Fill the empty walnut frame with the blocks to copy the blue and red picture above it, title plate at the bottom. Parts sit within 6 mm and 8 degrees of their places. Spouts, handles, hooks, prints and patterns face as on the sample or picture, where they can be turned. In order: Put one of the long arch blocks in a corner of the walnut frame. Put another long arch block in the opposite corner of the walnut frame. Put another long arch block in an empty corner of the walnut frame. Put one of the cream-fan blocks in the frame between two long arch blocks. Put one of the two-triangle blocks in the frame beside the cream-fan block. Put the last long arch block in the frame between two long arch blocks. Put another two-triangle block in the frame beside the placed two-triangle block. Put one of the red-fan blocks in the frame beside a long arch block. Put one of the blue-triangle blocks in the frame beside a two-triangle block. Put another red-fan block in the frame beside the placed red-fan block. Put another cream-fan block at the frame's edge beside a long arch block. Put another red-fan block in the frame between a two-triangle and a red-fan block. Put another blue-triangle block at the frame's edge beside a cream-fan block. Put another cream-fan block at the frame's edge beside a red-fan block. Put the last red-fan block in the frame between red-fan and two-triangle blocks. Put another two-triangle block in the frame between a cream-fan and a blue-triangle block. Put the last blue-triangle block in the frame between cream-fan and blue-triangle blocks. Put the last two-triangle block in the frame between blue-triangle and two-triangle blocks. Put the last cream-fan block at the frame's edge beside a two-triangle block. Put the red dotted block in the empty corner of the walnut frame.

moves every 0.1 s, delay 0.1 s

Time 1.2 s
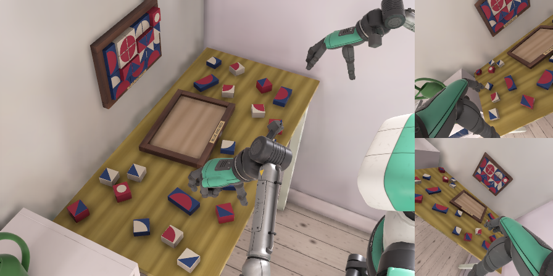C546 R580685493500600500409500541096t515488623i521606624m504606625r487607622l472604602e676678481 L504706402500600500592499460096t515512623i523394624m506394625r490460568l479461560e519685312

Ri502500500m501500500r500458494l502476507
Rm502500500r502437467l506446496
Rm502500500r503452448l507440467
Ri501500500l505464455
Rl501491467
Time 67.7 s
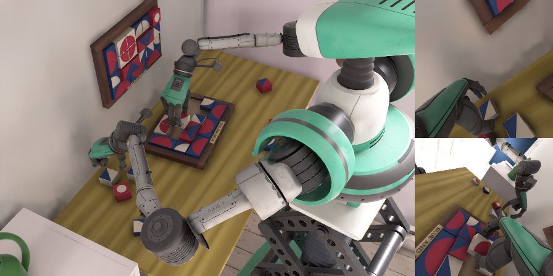C546 R474744505501600501460501408039t514518624i524571625m507571625r490543556l478542551e563688534 L426749459501600500591499458056t515489624i524418625m506418625r490459566l478461560e478697368

hold
hold
R500500501500500501500
R500500500
Rt502514498
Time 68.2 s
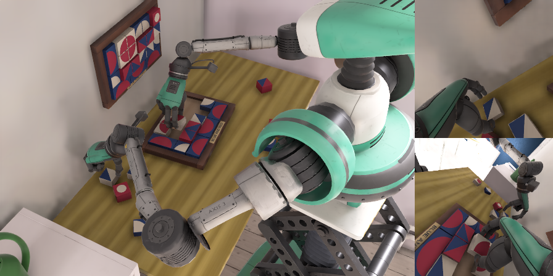C546 R472745505501600501464501407039t514518624i524571625m507571625r490543556l478542551e560688531 L424750457500600500593500462056t515489624i524418625m506418625r490459566l478461560e478697368

hold
R500502500
R500507500500501499500
R500515499
R500520499e498505497
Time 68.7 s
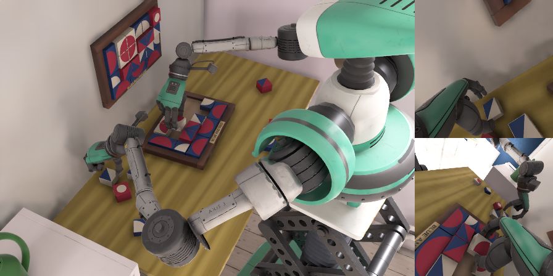C546 R472746504501600501464502407039t515518624i524571625m507571625r490543556l478542551e560689531 L424750457500600500593500462056t515489624i524418625m506418625r490459566l478461560e478697368

R500518500
R500513500
R500506500
hold
hold
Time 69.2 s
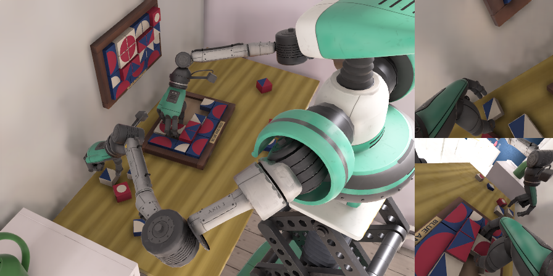C546 R472754504502600501463502407039t515518624i524571625m507571625r490543556l478542551e559691529 L424750457500600500593500462056t515489624i524418625m506418625r490459566l478461560e478697368

R500500500t501511498i499495499m500495498 L501507500t500497500i500503500m500503500
R500501500t500504500i500498500m500498500 L501514501t500495500i500505500m500505500
Rt500499500i500501500m500501500 L500516501t500495500i500505500m500505500
Rt500499500i500501500m500501500 L500512500t500496500i500505500m500505500
R501497501497500501500t500499500i500502500m500502500 L500507500t500496500i500505500m500505500
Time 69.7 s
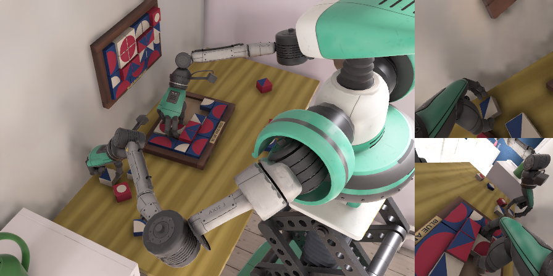C546 R472754504501600501463502407041t515516625i524572625m507572626r490543556l478542551e559691529 L424755457500600500593500462047t515485624i524422625m506422625r490459566l478461560e479699369

R501495501495500502500t500498500i500503500m500503500 Lt500496500i500505500m500505500
R500496501494500503500t500495500i500506500m500507500r500499501l500499501 L501500500t500500499i500505500m500505500
R499497498495500502500t500495500i500508500m500509500r500499502l501497503 Lt500498500i500501500m500501500
R498498494497500501500t500497500r500498506l501497504 L500499499t501491499i500502500m500502499r500500498l501500498
R497499489r500499504l501499505 L500494500t501485498i499503499m500503498r500500497
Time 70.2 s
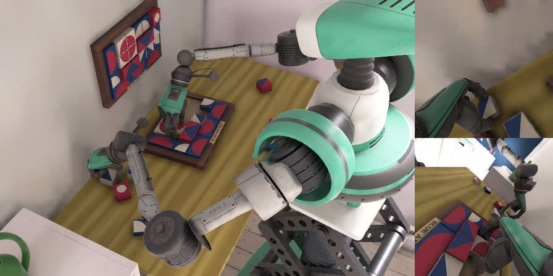C546 R472753504498600493463493407055t515511625i524580625m507581626r490542558l478540553e560693529 L425756457500600500593500462041t515483624i524427626m506427626r490459566l478461560e479700369

R496500488r500499507l500500503 L502478502500503500500i499505499m500505498r500500497l501500497e496490499
R496500490t500501500l500500502 L504464506500507500500t501487497i499508498m499508498r500500497e494485498
R498499494r500499503l500500502 L508470510499512500500t501487498r500500497l501500497
R499500496r500500501 L512486515499516500500r500500497
R500499499l501500502 L514494520500520500500i500507499r500500497l500500498
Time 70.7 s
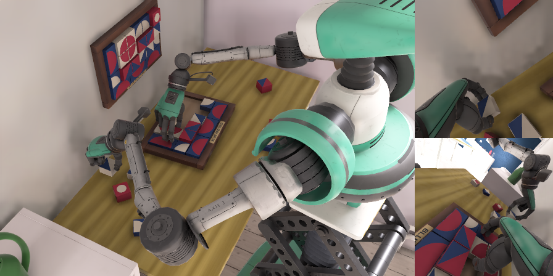C546 R470753499498600493463493407056t515511625i524582625m507583626r490540565l478539557e559693528 L426746459500600499589500453038t515481624i523427625m506427625r490460562l479461556e477695368

R500497501 L516495523500522499500r500499497l500500498
R501491502502500499500 L519495526500523499500
R503486502504500499500 L521495528501523500500m500506499r500499498l500499498
R508486501504500499500 L523496531501522500500
R516488500503499499500 L524497533500522500500
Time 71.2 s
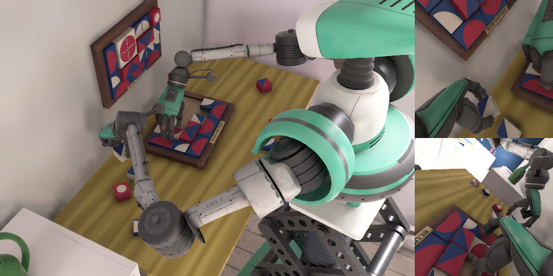C546 R471749499499600496463496407056t515511625i524582625m507583626r490540566l479539559e560690530 L437743474500600499560499420039t515481624i524428625m506428625r490459558l479460552e476696374

R529492498502498499500 L525497534500521500500t500486498r500499499l500499499
R540495497502498499500e533497526 L526497534500519500500
R550497496502497499500e540496528 L526497534501517500500
R555497495501497499500e544496526 L526498534501517500500e498501528
R558499495500497499500 L526499534500516500500e499500530
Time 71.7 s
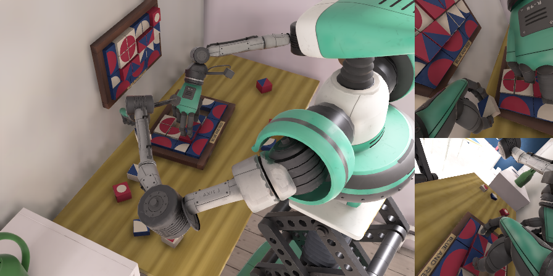C546 R490745498500600501467501406056t515511625i524582625m507583626r490540566l479539559e578689543 L450742492500600499528499404039t515481625i524427625m506427626r490458557l478459551e474698389

R557500496500497499500 L526499535500515500500e501501532
R557502496500497499500 L526500534500514500500
R557504496499496499500 L525499534500514500500
R557506496499496499500 L526500534501513500500
R557507496500497499500 L526500534501513500500
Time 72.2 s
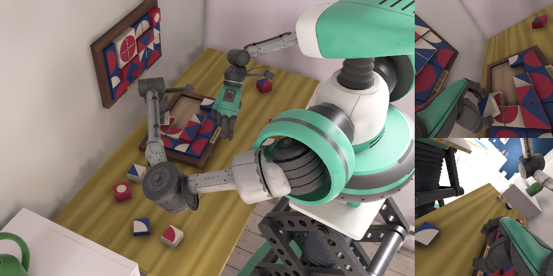C546 R518746496500600501472501404056t515511625i524582625m507583626r490540566l479539559e599688549 L462742509500600499503499400039t515481625i524427625m506427626r490458557l478459551e475699403

R553507496500497499500 L526500534500513500500
R546507496 L526501534500512500500
R534507497499498499500 L525503534501512500500
R522506498 L525505533501512500500
R510504499500499500500 L523507531500511500500
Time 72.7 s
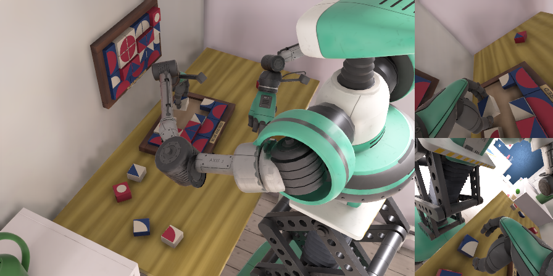C546 R545750494501600500476500403056t515511625i524582625m507583626r490540566l479539559e622684549 L478743529500600499477499403039t514481625i524427625m506427626r490458557l478459551e483698426

L521508528500510500500
L515507520501507500500
L509505513501504501500
R500499500 L504503505
L502501501t502486497i499507499m500507498r499499499l500499500
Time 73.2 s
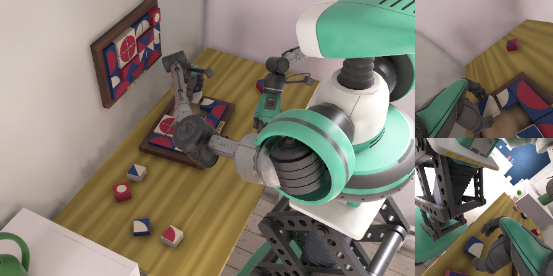C546 R546750494500600501477501403056t515511625i524582625m507583626r490540566l479539559e623684549 L486747540500600499464500407039t514481625i524427625m506427626r490458557l478459551e491696437

hold
hold
L500502500500500499500
L500505499
L500510499
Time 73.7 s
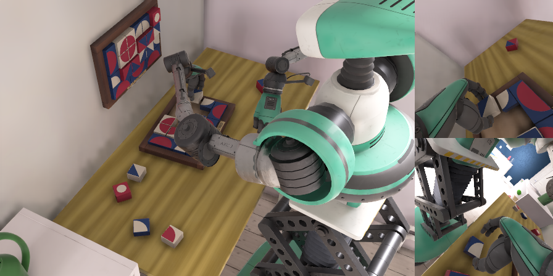C546 R546750494500600501477501403056t515511625i524582625m507583626r490540566l479539559e623684549 L486748540501600500464500407038t515481624i524427625m506427626r489457556l478458551e491696437

L501513500
L503512501
L504508501
L503504500
L501501500
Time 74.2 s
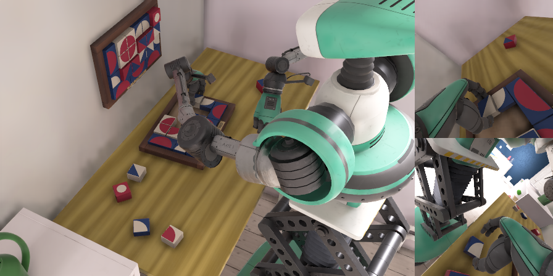C546 R546750494500600501477501403056t515511625i524582625m507583626r490540566l479539559e623684549 L488753541501600500464500407039t515481624i524427625m506427625r489457556l478458551e493698438

hold
hold
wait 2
R500509499t500505500i500495500m500494500 L500500500t500493499i500503499m500503499
R501518499500500499500e495503500 Lt500499500i500500501m500501500
R501519499t500505500i500495500m500494500 Lt500501500i500499500m500499500
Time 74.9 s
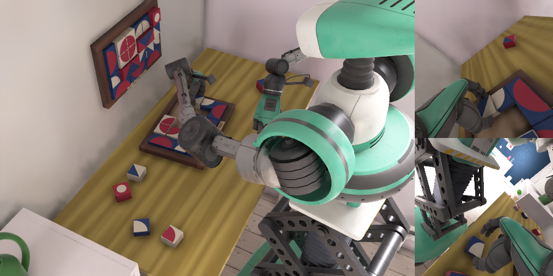C546 R546753493501600500477501403051t515514625i524579625m507580626r490540566l479539559e623685549 L488753541501600500464500407039t515481624i524427625m506427625r489457556l478458551e493698438

R500514500t500504500i500495500m500494500 Lt500501500i500499500m500498500
R500508500t500504500i500495500m500494500 L500499500t500502500i500498500m500498500
R500502500t500504500i500495500m500494500 L500496500t500502500i500497500m500497500
Rt500500499i500499500m500499500 L500489500t500507500i500492500m500492500r500502503l501502502
Rt501506499i499498500m499497499 L500484499t500505500r501503504l500501503e492493497
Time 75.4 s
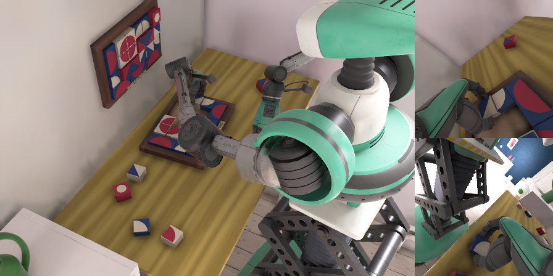C546 R546758493501600501477501403041t515517625i524573626m507572626r490540566l479539559e621686549 L488751541501600500464500407049t515486624i524422626m506422626r489458557l478459551e493698438

R500499500t501512498i499496499m499495498r500500497l500500498 L500486492500501500500t500503500r500502506l501502506
R499495501t501515498i499494499m500494498 L498491483r500500504l500500504
R495480502500503500500t501513498m500494498r500500497l501500497 L496492469500501500500r500500503l500500502
R489468504500507500500t500514498i500493499m500493498r500500497 L495492456500502500500r500500502l500500502
R480472507500512500500r500500497l501501498 L495495445500503500500r500500502
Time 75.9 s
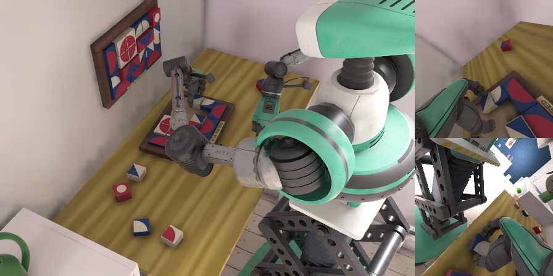C546 R544751495501600500472501404039t515519624i524572625m506572626r490540562l479539556e622684549 L486746529500600500462500408057t515489624i524418626m506417626r490460563l478460557e483700424

R472482510500517500500r500500497l500500498 L495497440r500500502
R466490513500522500500 L494498438499503499500r500500502l501500501
R462493515500524500500r500501497l500500498 L494498439499503499500e488499441
R461494516500525500500 L494499439499503499500
R461494516501525501500 L494498438499503499500l500501501
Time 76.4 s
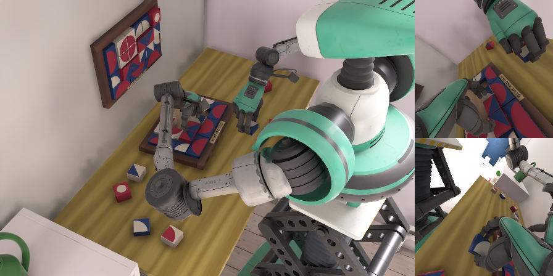C546 R528745501502600500441501419039t515518624i524572626m506572626r490541558l479540553e617684550 L484744500499600501458500409057t515489624i524418626m506417626r490460566l479460559e477702399

R461495516501525501500r499501498l500501499e481499502 L493499438499503499500
R461495515500525501500 L493500438499503499500
R461496515500525501500 L494502438499503499500
R461498516501525500500t501514498r500502499l500501499 L494503438500503500500
R461499516501525500500 L493505438500503500500
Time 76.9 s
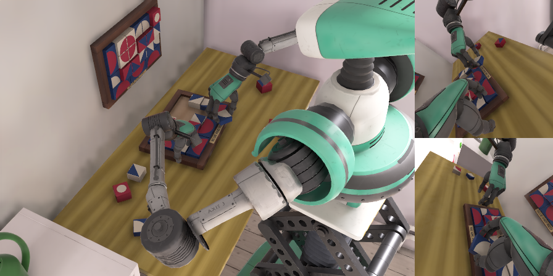C546 R505743510502600500409502458039t515518624i524572626m506572626r490542556l478541552e604685551 L480744463499600500453500412057t515489624i524418626m506417626r490460566l478461560e479694361

R460500516501525501500 L493505438499502499500
R460502516501525501500 L493505438499502499500
R461502516501525501500 L493506439499503499500
R462503516501525500500e467504490 L493506439500503500500
R462503516501525500500e465503488 L494506439500503500500
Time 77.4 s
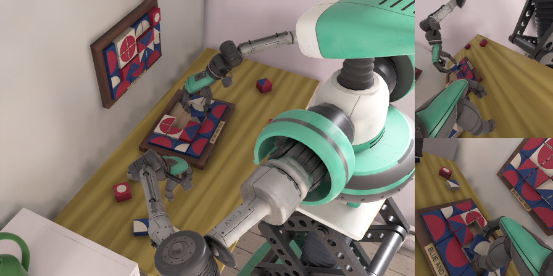C546 R484743519502600500400502503039t515518624i524572626m506572626r490543556l478542551e588688547 L477747431500600500449500414057t515489624i524418626m506417626r490460566l478461560e490671338

R464503514501523501500e467504486 L494506443
R468504512501521501500 L494506451499502499500
R477507510501515500500 L496504464
R486510506501510500500 L498502477e508491496
R494508503 L499501489500501500500e504498498
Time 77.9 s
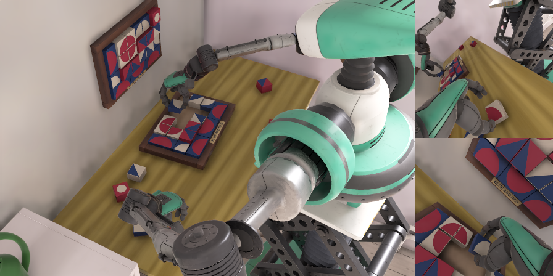C546 R470746525501600501406501534039t515519624i524572626m506572626r490543556l478542551e575690541 L474750409501600500446500416057t515489624i524418626m506417626r490460566l478461560e497656334

R498503501 L500500496e502500498
hold
hold
hold
hold
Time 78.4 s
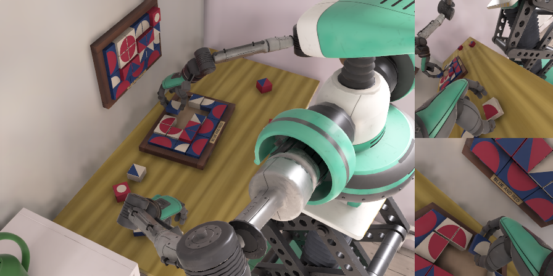C546 R469747525501600501407500536039t515518624i524572626m506572626r490543556l478542551e573691539 L474750407501600500446501416057t515489624i524418626m506417626r490460566l478461560e498655333

R501503501499500501500
R502507501498500503500
R501513500
R500517500499500501500
R498515499
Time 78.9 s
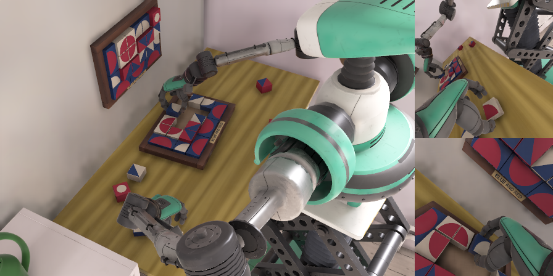C546 R469752525498600499407499536039t515518624i524572626m506572626r490543556l478542551e575694539 L474750407501600500446500416057t515489624i524418626m506417626r490460566l478461560e498655333

R497509498
R497503498
hold
hold
hold
Rt501507499i499497499m500497499 L500507501499500501500t500495500i500504500m500506500
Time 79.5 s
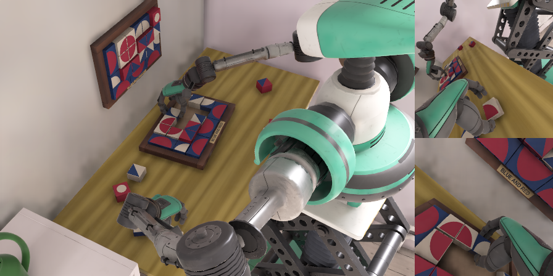C546 R468755525498600499407499536039t514518625i524572626m506572625r490543556l478542551e574695538 L474750407501600500446500416057t515489624i524418626m506417626r490460566l478461560e498655333

R499501501t500501500i500501500m500500501 L501514501
Rt500499500m500501500 L501515501t500495500i500505500m500506500
Rt500499500i500502500m500502500 L501512500t500496500i500505500m500506500
R500499500t500499500i500503500m500504500 L500507500t500496500i500506500m500506500
R500496500t500498500i500503500m500504500 Lt500496500i500506500m500506500
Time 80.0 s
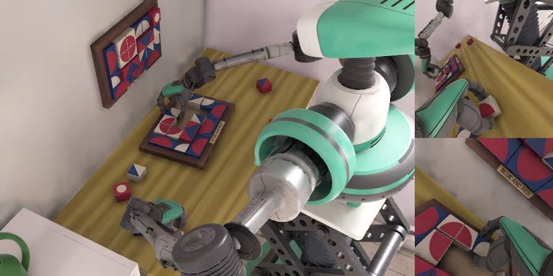C546 R468755525498600499407499536042t514515625i524573625m506572625r490543556l478542551e574695538 L475755407500600499446499416044t515483625i524423626m506425626r490460566l478461560e497659333

R500489500t500494500i500509500m500511500r500498504l501498502 L500500500t500501500i500506500m500501500
R501484500500499500500t501495500m500508500r500499503l501497503 Lt500497499i500502499m500502499
R505484502501495499500t501498500i500505500r500498507l500499505 L500499500t501490498i499503499m500504498r500500498l501499498
R511488506501491499500r500500504l500500504 L500495501500499500500t501485498i499505499m500506498r500500497
R521493511501483499500r500500504l500500502 L500483508t501486498i499506499r500500497l501500497
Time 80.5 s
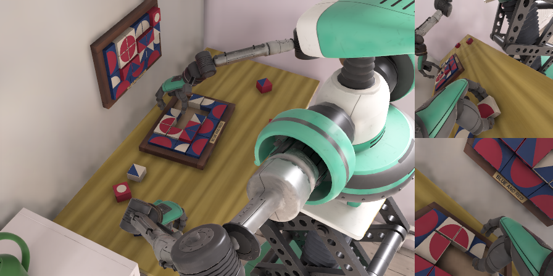C546 R468749525499600500406499533057t515510625i524582625m506582625r490541560l478539554e575693539 L475756407500600499446499416040t515483624i524428625m507428625r490460566l479461559e496659334

R530496516501476499500r500500502l500500502e531489519 L501473517500499500500t501486498i500507499m499507498r500500497l501500497
R537497520501470499500r500500502e536487519 L502477531500499500500r500500497
R540497521500466499500l501500502 L502487543500498500500r500500497l500500498
R541498522500465499500r500499501 L501491554500497500500m500507498r500500497l500500498
R541499522500465499500r500499501 L501492559500497500500
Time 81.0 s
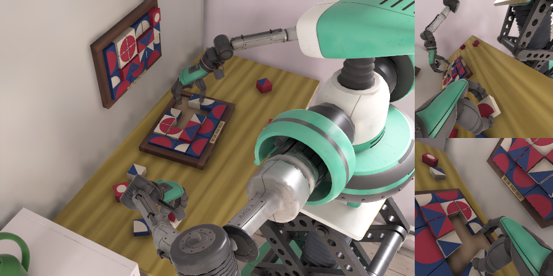C546 R487747534501600501402501482057t515511625i524582626m506583625r490541565l479539559e594687549 L475747422500600499448499415039t515482624i524428626m506428625r490460560l479461555e492667337

R541498522499465499500r500499501l500500501 L501492562500497500500r500499497l500499498
R541498522499465500500 L502492562501496500500
R541499522499465500500 L502492561501496500500
R542500521499465500500 L502493561501497500500r500499499l500499499
R542502521499465499500 L502494561500497500500e482528553
